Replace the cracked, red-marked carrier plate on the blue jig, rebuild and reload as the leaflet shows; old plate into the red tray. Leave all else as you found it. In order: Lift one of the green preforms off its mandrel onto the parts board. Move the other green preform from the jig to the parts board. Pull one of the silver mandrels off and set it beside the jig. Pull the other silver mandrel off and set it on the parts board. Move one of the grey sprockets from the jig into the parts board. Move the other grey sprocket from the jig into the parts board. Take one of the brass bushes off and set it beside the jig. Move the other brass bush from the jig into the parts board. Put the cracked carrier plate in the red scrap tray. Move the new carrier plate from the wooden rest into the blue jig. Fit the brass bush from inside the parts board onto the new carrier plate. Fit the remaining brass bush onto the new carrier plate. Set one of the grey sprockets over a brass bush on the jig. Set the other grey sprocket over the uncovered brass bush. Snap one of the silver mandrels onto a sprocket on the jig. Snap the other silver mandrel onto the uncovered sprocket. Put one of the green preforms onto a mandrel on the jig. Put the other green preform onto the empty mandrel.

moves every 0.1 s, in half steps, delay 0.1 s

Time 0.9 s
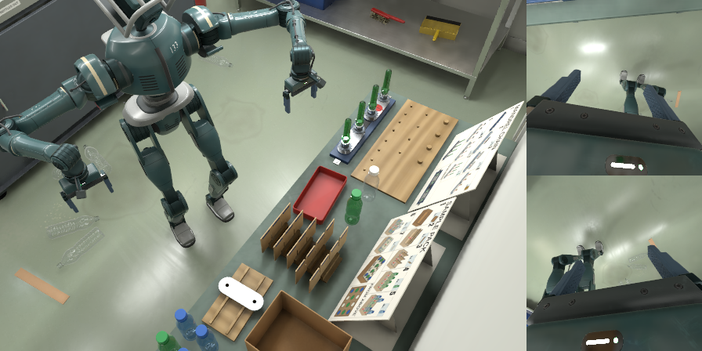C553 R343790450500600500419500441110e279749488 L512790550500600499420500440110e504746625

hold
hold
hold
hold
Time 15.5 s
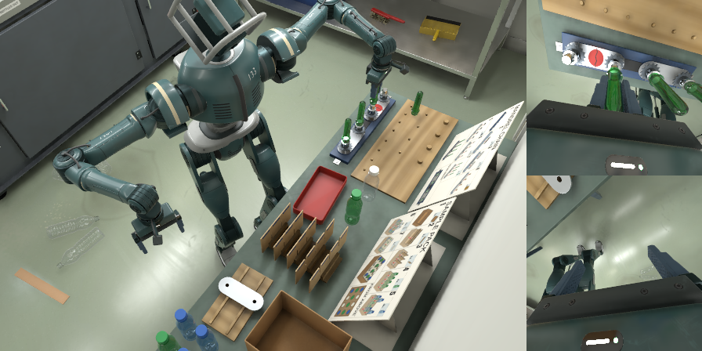C553 R405790412500600500416500445110e343748453 L582800567500600500441500419023e541745630

L499482498
L500466496
L501466478
L504480457e535510476
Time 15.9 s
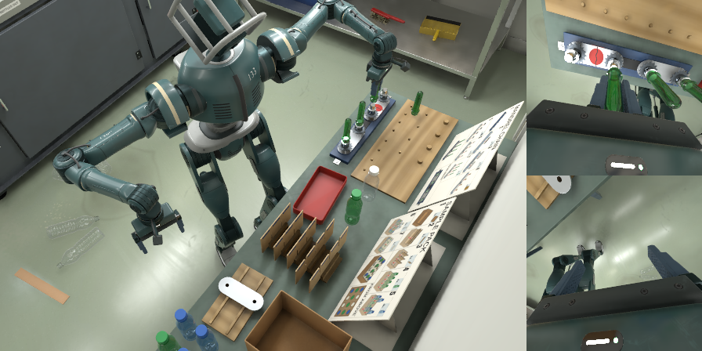C553 R404790412500600500416500445110e343748453 L582795566500600500441500419023e542744629

L505496429
L507508409
L507518400
L507522397
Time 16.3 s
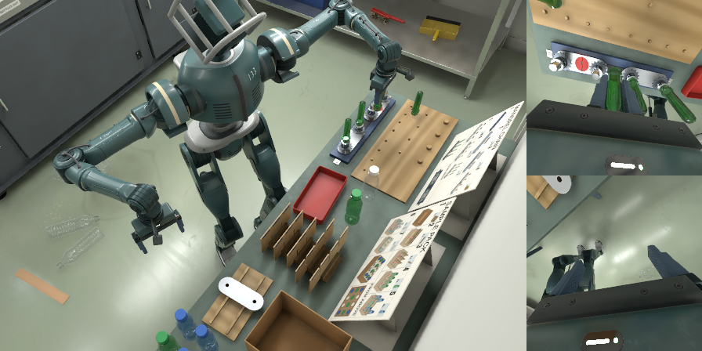C553 R405790412500600500416500445110e343748453 L583796551499600501441500419023e552746622

L507526397
L508530399
L507540404
L505550412
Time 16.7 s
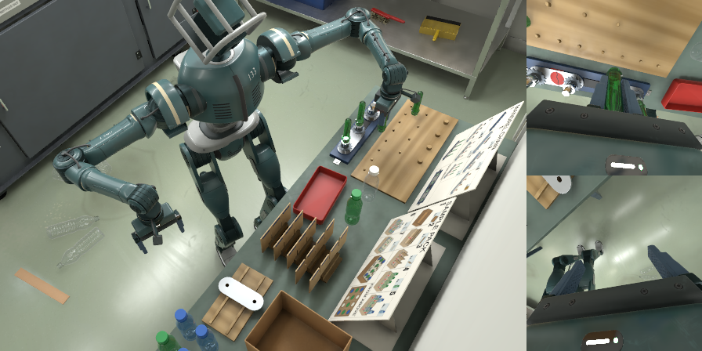C553 R405790412500600500416500445110e343748453 L585801530499600501441500419023e565747605

L503564432499502498500
L504572457
L503568482
L500554496
